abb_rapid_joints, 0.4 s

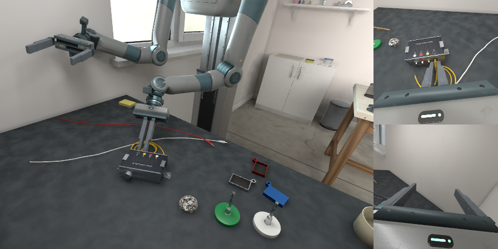R joints 9 -3 12 101 66 -56 107, 692 -135 314, 78 63 -7, 63 -76 17, 128. L joints -2 -5 -23 89 131 64 67, 559 162 33, 63 41 -66, 55 -84 0, 10. Torso joints 915. Camera 901 637 482, -67 -55 -50, -67 74 9
T_ROB_R: MoveAbsJ [9.1,-3.0,12.1,101.3,66.0,-56.4,106.9], vmax, fine, tool0;
T_ROB_R: g_MoveTo 128.0;
T_ROB_L: MoveAbsJ [-1.9,-5.0,-22.8,88.6,130.7,64.2,67.2], vmax, fine, tool0;
T_ROB_L: g_MoveTo 9.6;
Set_torso [915.5];

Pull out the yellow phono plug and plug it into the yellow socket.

T_ROB_R: MoveAbsJ [8.8,-3.0,12.2,101.7,66.1,-56.5,107.0], vmax, fine, tool0;
T_ROB_L: MoveAbsJ [-4.1,-5.8,-23.8,90.1,128.7,64.9,67.9], vmax, fine, tool0;
T_ROB_L: g_MoveTo 0.1;
